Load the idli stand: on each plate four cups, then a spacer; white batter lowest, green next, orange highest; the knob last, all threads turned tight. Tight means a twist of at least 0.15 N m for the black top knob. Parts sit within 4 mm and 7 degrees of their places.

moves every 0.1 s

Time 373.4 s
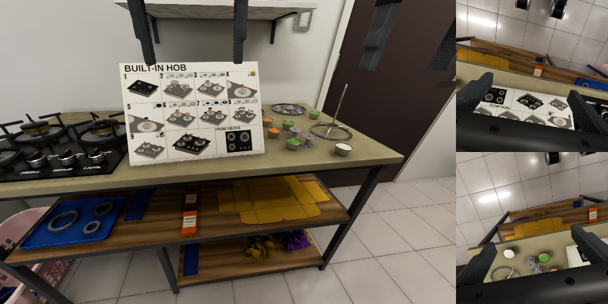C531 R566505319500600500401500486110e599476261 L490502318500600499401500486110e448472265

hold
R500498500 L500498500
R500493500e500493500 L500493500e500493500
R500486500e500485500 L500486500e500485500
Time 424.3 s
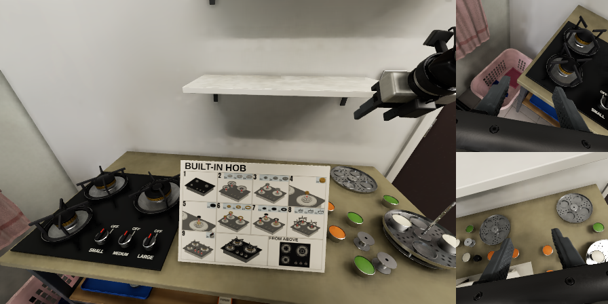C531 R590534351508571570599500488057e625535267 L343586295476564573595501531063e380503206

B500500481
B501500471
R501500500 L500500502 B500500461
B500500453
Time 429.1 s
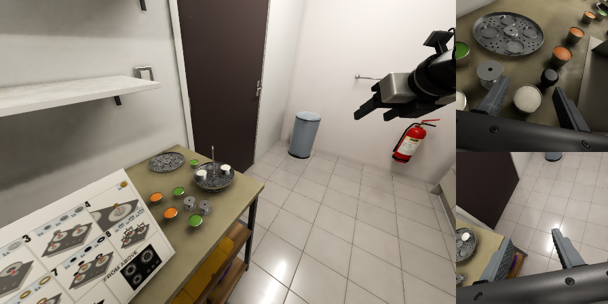C531 R590534351508571570599500488057e625535267 L355618294525554580595500470063e372533216

L500506500
L500512500
L501516501
L500517502
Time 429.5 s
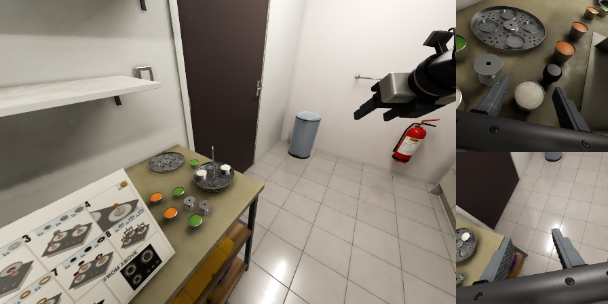C531 R590534351508571570599500488057e625535267 L355623295525554580595500470063e373538215

L501515501
L500512501
L500507500
hold
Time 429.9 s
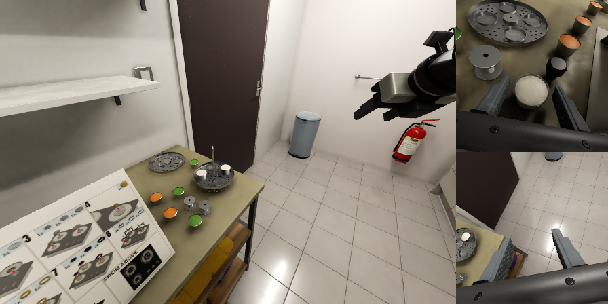C531 R590534351508571570599500488057e625535267 L355627295525554580595500470063e373544214

L500500500
hold
L500500500500500500460
L500500500500500500460
L500500500500500500460
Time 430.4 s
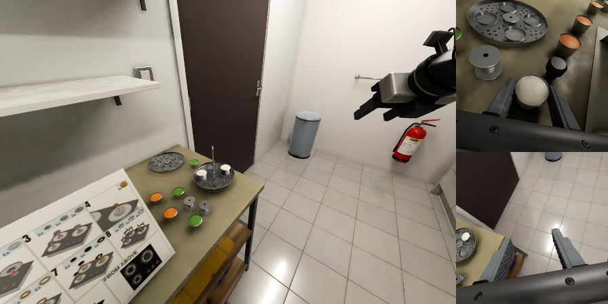C531 R590534351508571570599500488057e625535267 L355627295525554580595500470046e373544214

L500500500500500500490
L500499500500500500490
L500492500500500500490
L499485501
L495479505500498500500
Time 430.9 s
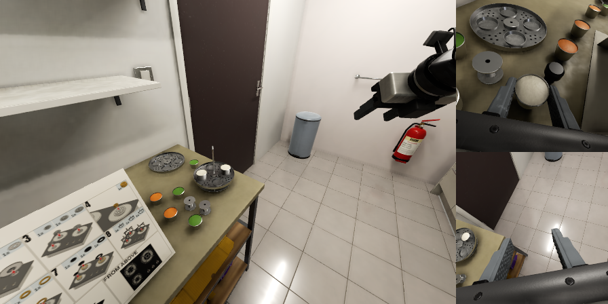C531 R590534351508570570599500488057e625535267 L355623295525554580596500471046e373541214

L491475510500496500500
L485470517500493500500
L481466521500491500500
L479460523500487500500
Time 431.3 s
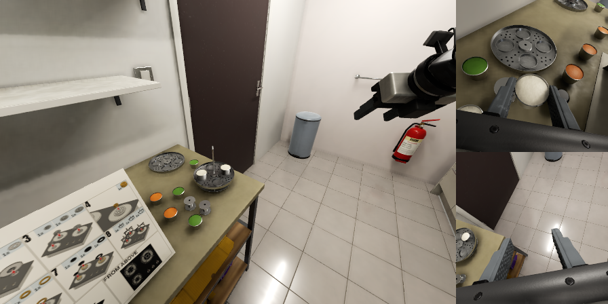C531 R590534351508570570599500488057e625535267 L348610303516555582598500482046e372531216

L478456522500484500500e503462509
L480455517500482500500
L484458512501482500500
L487462506501481501500
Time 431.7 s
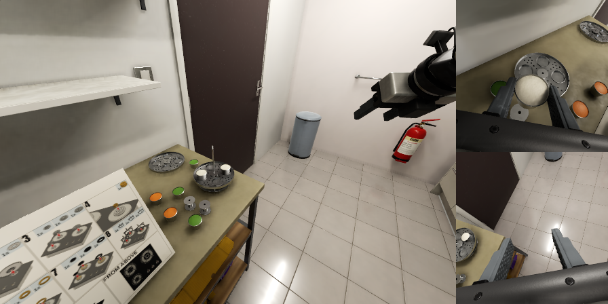C531 R590534351508571570599500488057e625535267 L340591309493554584600500508046e374516218

L489468502500481500500
L492478499500484500500
L495488497500488500500
L497494497500490500500
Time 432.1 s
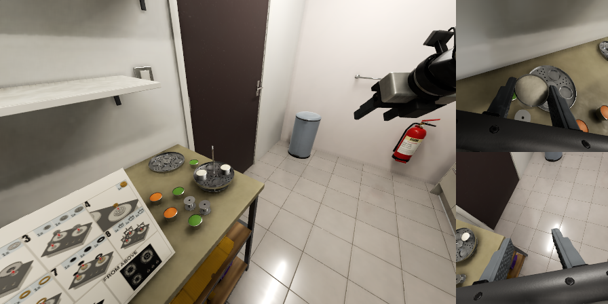C531 R590534351508571570599500488057e625535267 L337583308475555580595500530046e376512211

L497497497500491500500
L499500498500492500500
L499502498500492500500
L498502499501493500500
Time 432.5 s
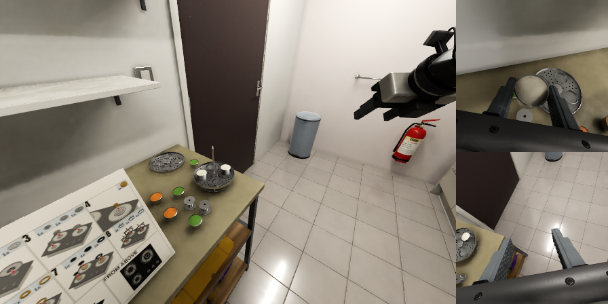C531 R590534351508571570599500488057e625535267 L336584307465555576591500542046e375522204

L498501499501495500500
hold
L500500499
hold
hold
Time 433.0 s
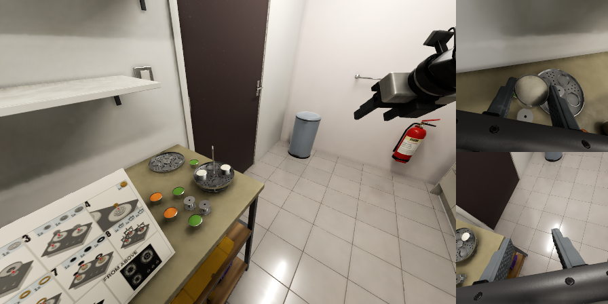C531 R590534351508571570599500488057e625535267 L336584307463555575590500544046e375524203

B500500498
B500500490
B500500477
R501500500 L501500501 B500500462
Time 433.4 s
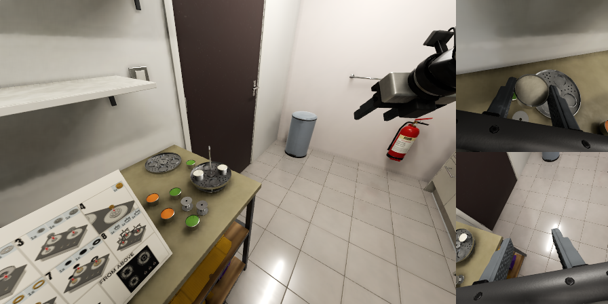C531 R590534351508571570599500488057e625535267 L336584307463554575590499544046e375524203

R502500499 L501500502 B500500449
L501499502 B500500439
L501499501 B500500431
B500500427
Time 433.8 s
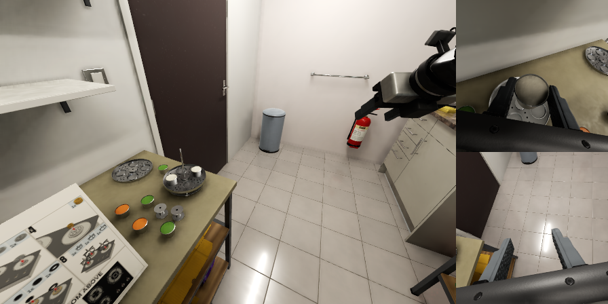C531 R591534350508570570599500488057e626535266 L336584307463555575590499544046e375524203

R501500500 B500500426
B500500428
B500500433
B500500441
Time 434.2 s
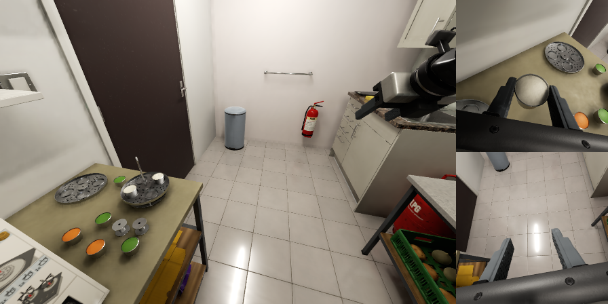C531 R591534350508570570599500488057e626535266 L336584307463555575590500544046e375524203

R499500500 B500500452
B500500465
L499500499 B500500480
R499500501 L499500498
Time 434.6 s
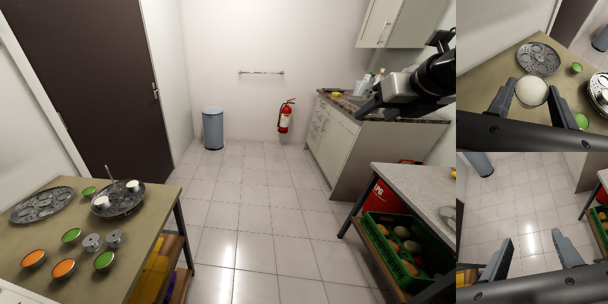C531 R590534350508570570599500488057e625535266 L336584307463555575590500544046e375524203

R498500501
L499500499
hold
hold
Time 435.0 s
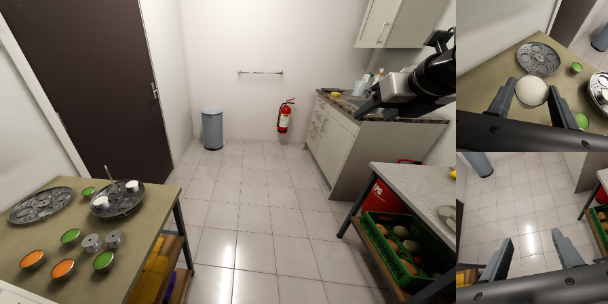C531 R590534351508571570599500488057e625535267 L336584307463554575590499544046e375524203

hold
hold
Le500506497
Le500510496
Le500510496
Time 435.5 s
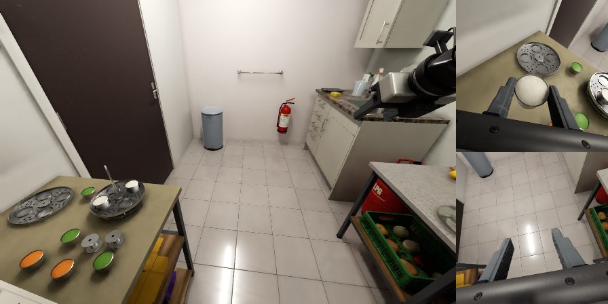C531 R590534351508570570599500488057e625535267 L336584307463554575590499544046e375526202

Le500509497
Le500509497
Le500511496
hold
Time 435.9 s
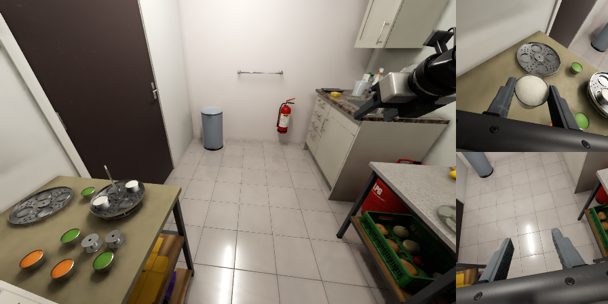C531 R590534351508571570599500488057e625535267 L336584307463555575590499544046e375530200

Le500508496
Re499501501 Le501511496
Re499501501 L500499500e501512496
hold
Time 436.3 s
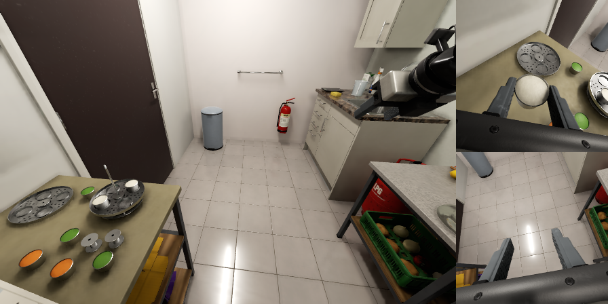C531 R590533351508571570599500488057e625535267 L336583307463554575590499544046e376533199

hold
hold
hold
L503497506500498500500
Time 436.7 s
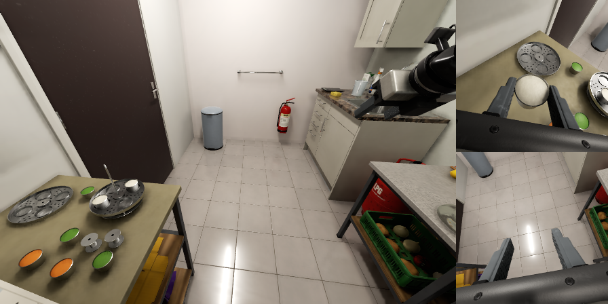C531 R590533351508571570599500488057e625534267 L336583307463555575590499545046e376533199

L506495513500495501500
L510492521500492501500
L513490527500491500500
L515488533500490500500
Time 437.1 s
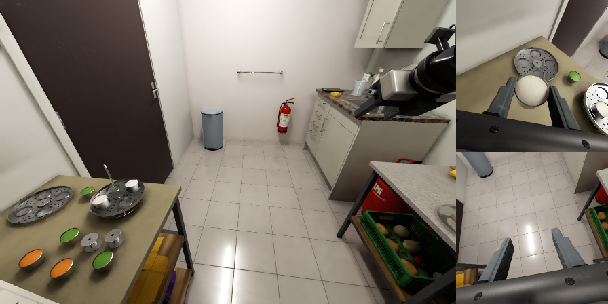C531 R590533351508570570599500488057e625534267 L341579317454555570584500554046e374534206

L517488535500490500500
L524494532500492500500
L531500528500495500500
L540506522500497500500
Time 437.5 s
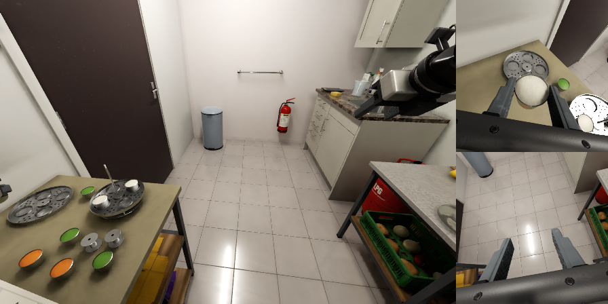C531 R590533351508571570599500488057e625534267 L352578330447555565578500563046e372534222

L547512517500498500500
L550517512
L551520509e503502529
L550524506500502500500e505503529
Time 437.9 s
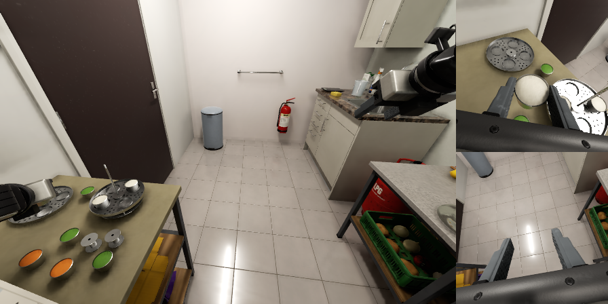C531 R590533351508571570599500488057e625534267 L373585335446554565577500564046e373535235

L549526505500504500500e506506527
L547531506500506499500e508510528
L544534510500507499500
L539534517500510500500
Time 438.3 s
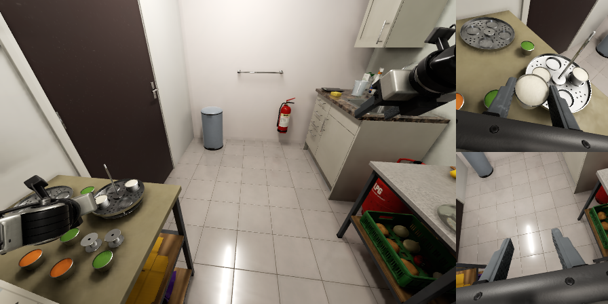C531 R590533351508571570599500488057e625534267 L393598338453555569583500556046e376538247

L534532524500512500500
L526528532500514500500
L519523538500515500500
L511516537500515500500
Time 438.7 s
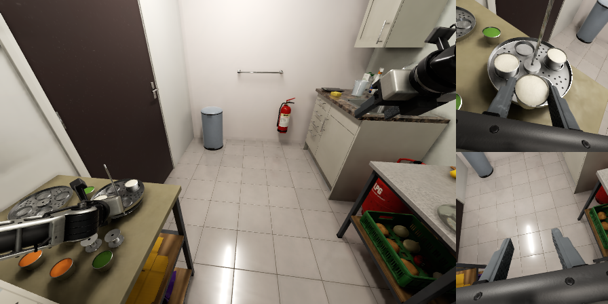C531 R590533351508571570599500488057e625534267 L403610352468554577592500539046e382544259

L506510532500513500500
L502506524500509500500
L501503516500506500500
L500501508
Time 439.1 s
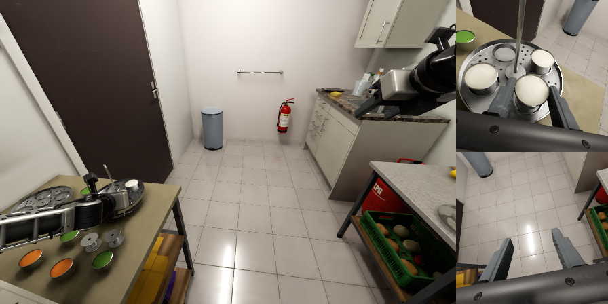C531 R590533351508571570599500488057e625534267 L404612361477555581596500527046e385546263

hold
L500499500
hold
hold
hold
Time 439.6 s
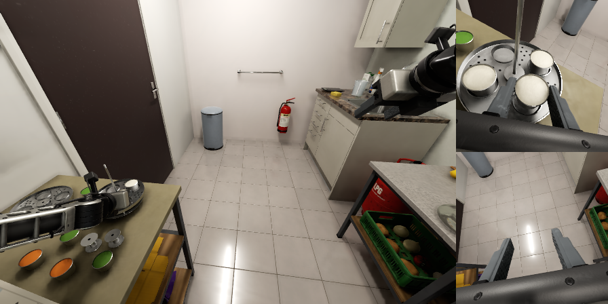C531 R590533351508571570599500488057e625534267 L404612362477554581596500527046e386546264

L499504500
L500509499
L501512499
L501510499
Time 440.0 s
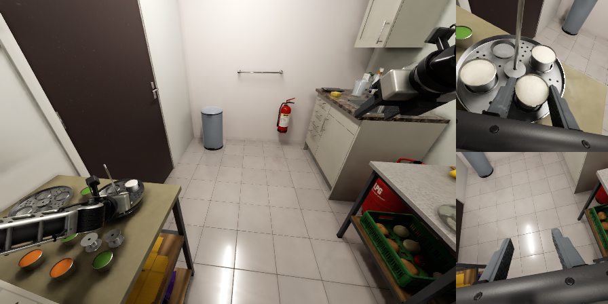C531 R590533351508571570599500488057e625534267 L404616361477554581596500527046e386548264

L500506500
L499502500500500500511
Le500496501
hold
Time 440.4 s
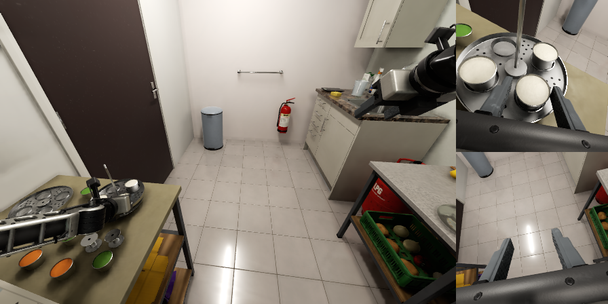C531 R590533351508570570599500488057e625534267 L404617361477554581596500527057e387548264

hold
hold
hold
L500492500
L501481500
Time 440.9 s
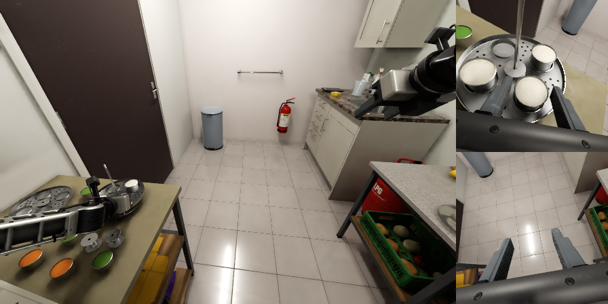C531 R590533351508571570599500488057e625534267 L404615361477554581596500527057e386547264

L502469500
L504460500500499500500
L505452500500498500500
L507448500500498500500
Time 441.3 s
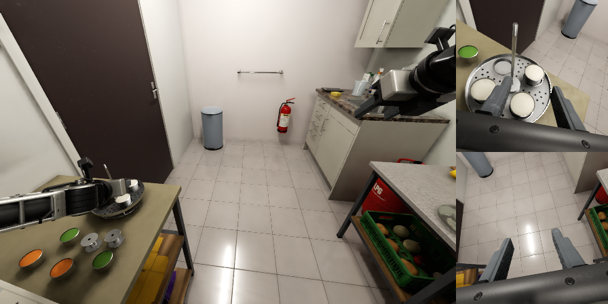C531 R590533351508571570599500488057e625534267 L406597361476554580596500529057e384539262

L508446500500498500500
L508446500500498500500
L510447500500498500500e501475500
L511447500500497500500
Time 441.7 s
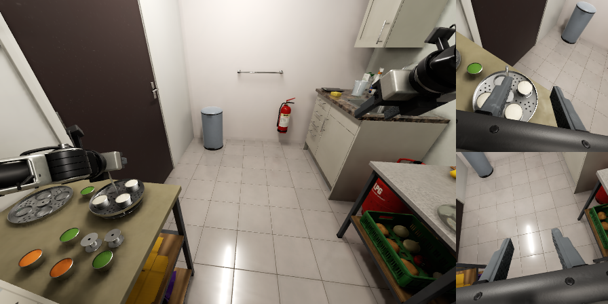C531 R590533351508571570599500488057e625534267 L410574361474554580595500531057e383529261

L514448499500497500500
L517450499499496500507
L522459499499495500500
L525469500500494500500
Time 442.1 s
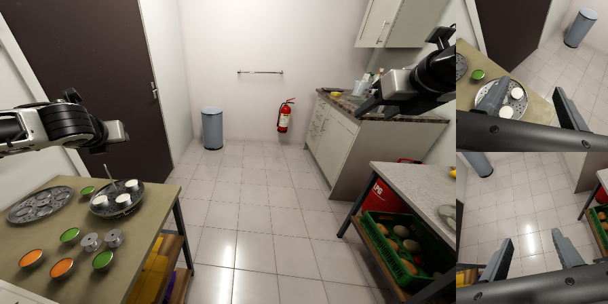C531 R590532351508570570599500488057e625534267 L418554361469555577593500537064e386520264

L522482500500495500500
L517491500500496500500
L509498499
hold
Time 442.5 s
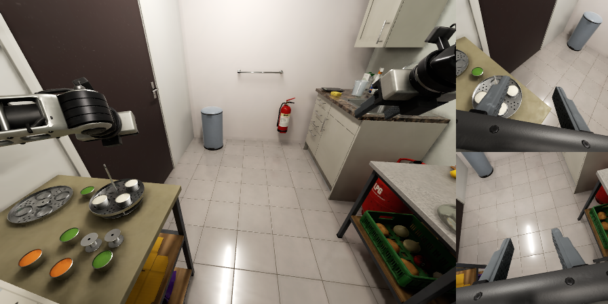C531 R590533351508571570599500488057e625534267 L424551360465555576591500542064e391516269

hold
hold
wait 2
B495500497
B486500490
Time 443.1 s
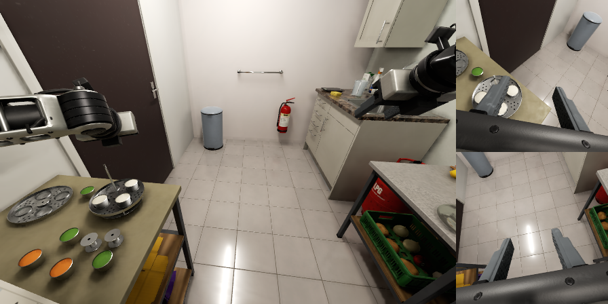C531 R590533351508571570599500488057e625534267 L424551360465555576591500542064e391516269

B476500483
B466501476
R501499498 L501499499 B457501470
L501499500 B449502464
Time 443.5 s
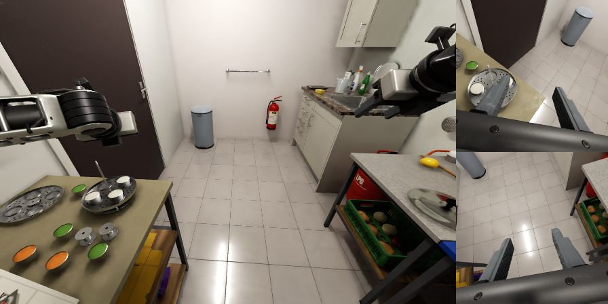C531 R590533351508571570599500488057e625534267 L424551360465555576591500542064e391516269

R501499498 B443502459
L501499499 B438503455
B434503453
R500500499 B431503451
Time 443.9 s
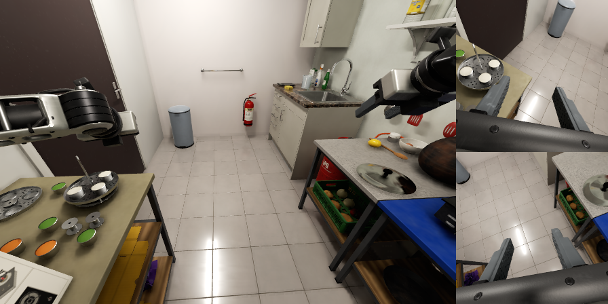C531 R590533350508571570599500488057e625534267 L424551361465555576591500542064e391516269

B430503450
B431503451
L500500500 B433503452
B437503455
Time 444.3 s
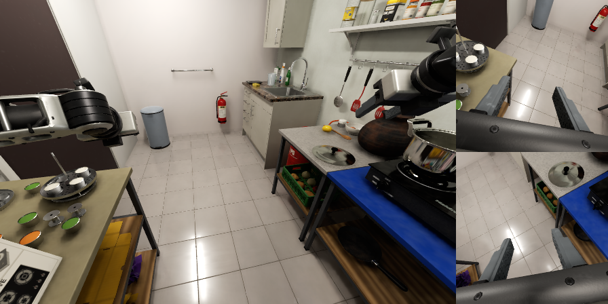C531 R590533350508570571599500488057e625534267 L424551361465555576591500542064e391516270

B442502458
B448502463
L499501501 B455501468
B463501474
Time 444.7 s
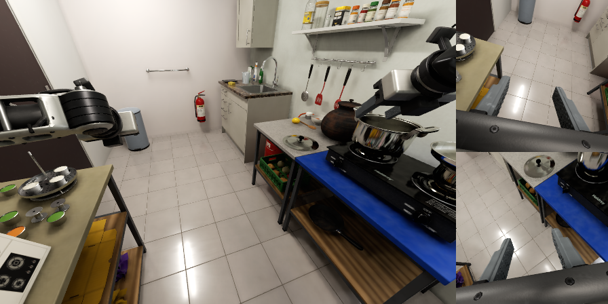C531 R590532350508570571599500488057e625534267 L424551361465555576591500542064e391516270

R499500502 B473501480
L499501501 B483500487
R498501503 B492500495
L499501501 B498500506
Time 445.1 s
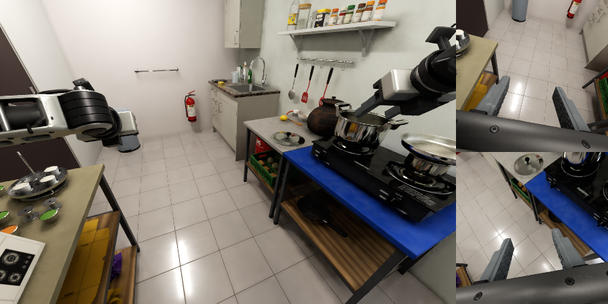C531 R590532351508570571599500488057e625534267 L424551361465555576591500542064e391517270

B501500520
B501500535
R499500500 L499500500 B500500548
R498499500 L498500499 B499500559
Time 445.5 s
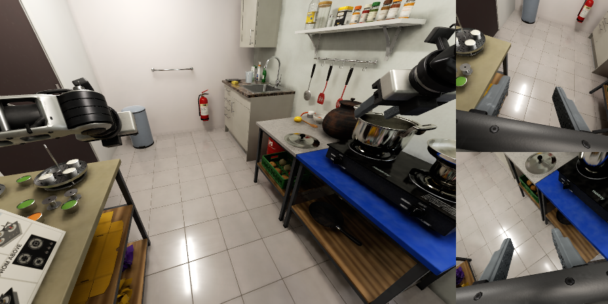C531 R590533351508571570599500488057e625534267 L424551360465555576591500542064e391516269

L498500499500499500500 B499500567
B500500572
B500500573
B500500571
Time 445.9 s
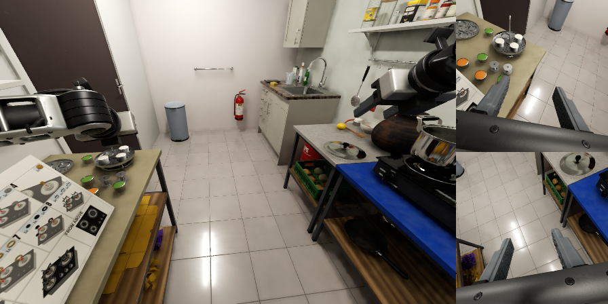C531 R590532351508571570599500488057e625535268 L423551360465555575591500542064e391516269

R500500500 B500500566
B500500558
B500500546
L501500500 B500500532
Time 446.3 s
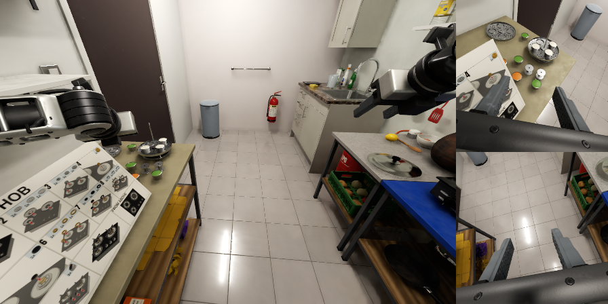C531 R590532351509571570599500488057e625535268 L424551360465555576591500542064e391517269

R501500499 B500500518
R502500499 L502500501
R502500499 L502500501
hold
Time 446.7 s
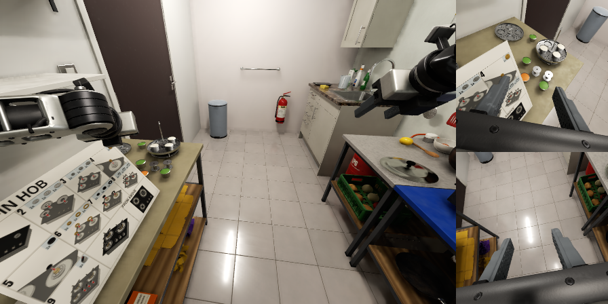C531 R590532351509571570599500488057e625534267 L424551360465555576591500542064e391516270

hold
hold
L496500492
L491499483500499499500
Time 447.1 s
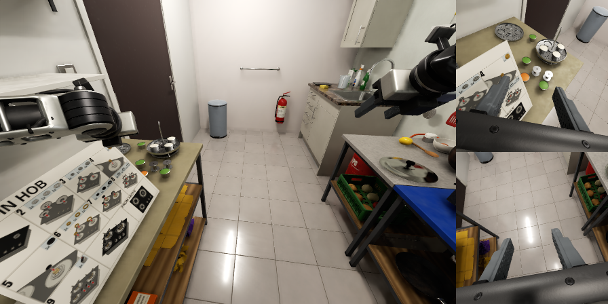C531 R590533351508571570599500488057e625534267 L424551359465555575591500542064e390517269

L483498473499499499500
L478498465499498499500
L474498458499498499500
L472498454498498499500
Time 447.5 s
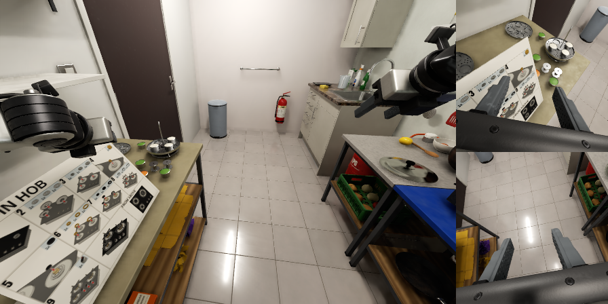C531 R590532351508571570599500488057e625534267 L415550345464556574590499544064e381518256

L471498452498497500500
L471498452498497500500
L471498452498497499500
L471498452498498499500
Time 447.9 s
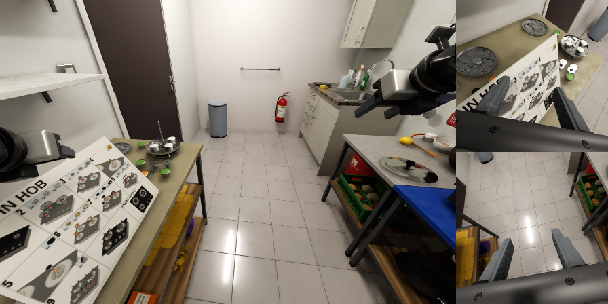C531 R590532351508571570599500488057e625534267 L403549325462559571588500548064e373524234

L470499452498497499500
L469499453498496499500
L467499454498496499500
L466500455498496499500e512532448
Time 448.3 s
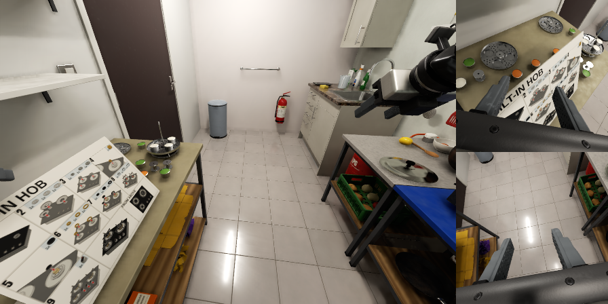C531 R590532351508571570599500488057e625534267 L390549304459561568586500551064e373535209

L465501455498495499500
L465501456497495499500
L464501456497494499500
L464501456498494499500e524526465
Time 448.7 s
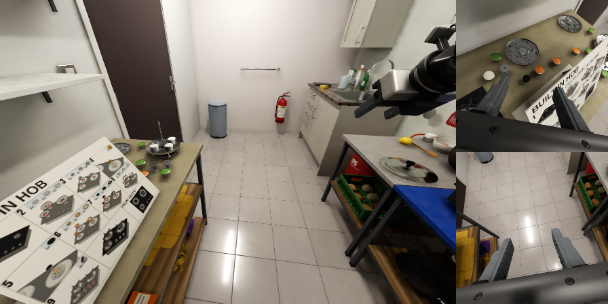C531 R590533351508571570599500488057e625534267 L375549285456564563582500557064e381548190

L464501455498495499500e525525471
L465501457498495499500e524521475
L466505462498494499500e521515480
L467511470498493499500e517510485
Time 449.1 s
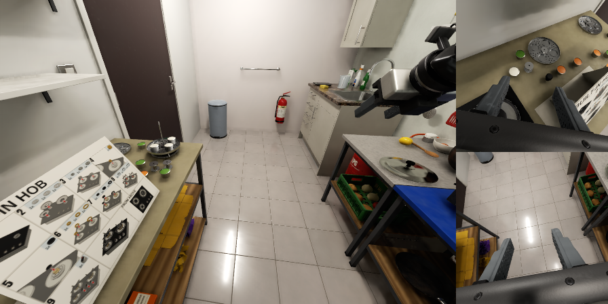C531 R590532351508570570599500488057e625534267 L360550267452566558577500563064e391557179

L469521486498492499500e509505492
L472530501499491499500e503501497
L475537513499490499500e496498503
L476541520499489499500e490497509
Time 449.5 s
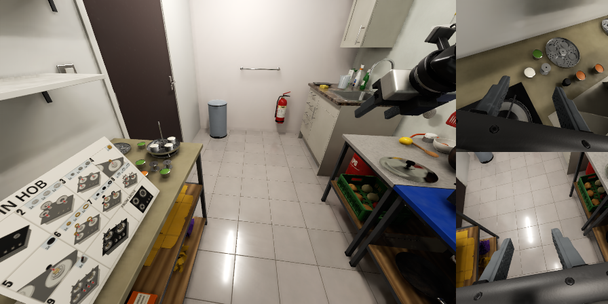C531 R590533351508571570599500488057e625534267 L348562266447568550569500573064e393558177

L477544525500488500500e485495516
L477544525500488500500e483494519
L478544525500489500500e481491523
L478543525500489499500e480491527
